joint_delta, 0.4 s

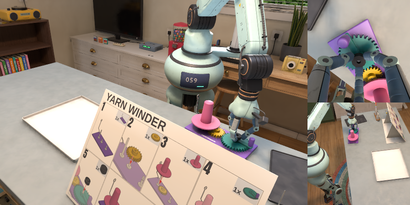R joints -14 48 92 -2 35 113, 528 130 49, 0 0 -100, -13 -99 0, 23, tips 0 -19 146, 17 9 146, -17 11 146. Torso joints 317. Base. Camera 1210 -110 515, -88 -8 -47, -11 99 4

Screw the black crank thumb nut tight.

R500499501500500745485t500521489i474488484m523483484 B500500500
